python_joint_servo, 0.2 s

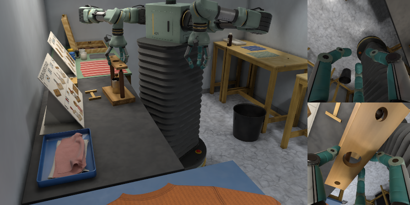R joints 94 23 -88 117 -123 113 81, 404 -53 209, 2 -2 -100, -91 40 -3, 57, tips 0 -50 146, 21 20 144, -21 20 144. L joints 118 82 -100 124 -123 128 -38, 337 415 270, 0 0 -100, 81 -58 0, 36, tips 0 26 147, 23 -14 147, -22 -13 147. Torso joints 367. Base. Camera 1297 1033 607, -67 -62 -42, -68 74 -1
right.servo_j([1.645, 0.394, -1.539, 2.047, -2.153, 1.976, 1.421])
right.gripper.move(0.057)
right.move_thumb(0.000, -0.050, 0.146)
right.move_index(0.021, 0.020, 0.144)
right.move_middle(-0.021, 0.020, 0.144)
left.servo_j([2.055, 1.431, -1.753, 2.156, -2.144, 2.226, -0.671])
left.gripper.move(0.036)
left.move_thumb(0.000, 0.026, 0.147)
left.move_index(0.023, -0.014, 0.147)
left.move_middle(-0.022, -0.013, 0.147)
torso.move(0.367)
base.move(0.000, 0.000, 0.000)

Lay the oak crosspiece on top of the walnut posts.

right.servo_j([1.633, 0.394, -1.549, 2.048, -2.167, 1.968, 1.427])
right.gripper.move(0.042)
right.move_thumb(0.000, -0.033, 0.144)
right.move_index(0.019, 0.011, 0.142)
right.move_middle(-0.018, 0.011, 0.142)
